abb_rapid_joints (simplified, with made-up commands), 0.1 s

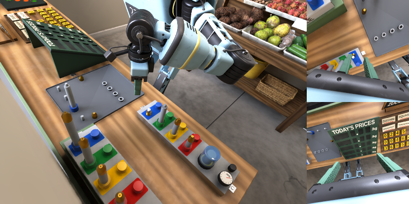R joints 139 38 -77 97 115 -115 67, 438 -193 374, 0 0 -100, 0 -100 0, 110. L joints 96 65 -58 113 89 -108 7, 440 354 164, 0 0 -100, -62 -78 0, 36. Torso joints 431. Base. Camera 739 676 575, -53 -43 -73, -72 68 12
T_ROB_R: MoveAbsJ [139.3,38.2,-76.8,97.1,115.5,-114.6,67.0], v10, fine, tool0;
T_ROB_R: g_MoveTo 110.0;
T_ROB_L: MoveAbsJ [95.9,65.3,-57.7,113.4,89.4,-107.7,7.3], v10, fine, tool0;
T_ROB_L: g_MoveTo 35.6;
Set_torso [431.2];
Set_base [0.0,0.0,0.0];

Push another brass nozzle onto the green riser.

T_ROB_R: MoveAbsJ [139.1,38.2,-76.8,97.2,115.4,-114.5,67.0], v10, fine, tool0;
T_ROB_L: MoveAbsJ [98.4,58.4,-63.4,113.8,88.0,-105.7,6.6], v400, fine, tool0;
